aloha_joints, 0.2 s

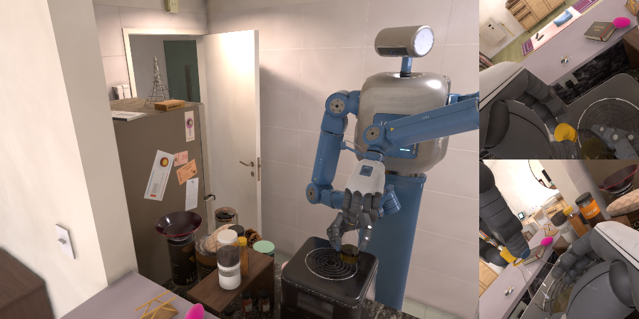R joints 0 12 -51 122 -66 -90 144, 595 -68 1296, 93 16 -34, 17 -98 1, 55, tips 22 27 176, 30 102 178, 6 106 177, -17 104 172, -40 102 155. L joints 109 18 -113 123 58 -74 111, 595 -65 1402, 0 -2 -100, -100 7 0, 19, tips 21 -46 176, 35 -86 178, 9 -85 178, -14 -61 79, -31 -60 72. Torso joints 788. Camera 1602 93 1957, -81 -48 -34, -50 87 -3
[1.902, 0.310, -1.978, 2.155, 1.007, -1.290, 1.938, 0.14, 0.021, -0.046, 0.176, 0.035, -0.086, 0.178, 0.009, -0.085, 0.178, -0.014, -0.061, 0.079, -0.031, -0.060, 0.072, 0.004, 0.203, -0.896, 2.132, -1.146, -1.576, 2.512, 0.41, 0.022, 0.027, 0.176, 0.030, 0.102, 0.178, 0.006, 0.106, 0.177, -0.017, 0.104, 0.172, -0.040, 0.102, 0.155, 0.788]

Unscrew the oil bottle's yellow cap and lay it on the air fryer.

[1.890, 0.199, -1.938, 2.073, 1.169, -1.533, 2.234, 0.02, 0.025, -0.074, 0.166, 0.031, -0.069, 0.172, 0.008, -0.075, 0.173, -0.015, -0.060, 0.079, -0.031, -0.059, 0.073, 0.006, 0.158, -0.896, 2.095, -1.196, -1.626, 2.522, 0.30, 0.018, 0.056, 0.170, 0.030, 0.089, 0.176, 0.006, 0.095, 0.175, -0.017, 0.102, 0.172, -0.040, 0.101, 0.155, 0.788]
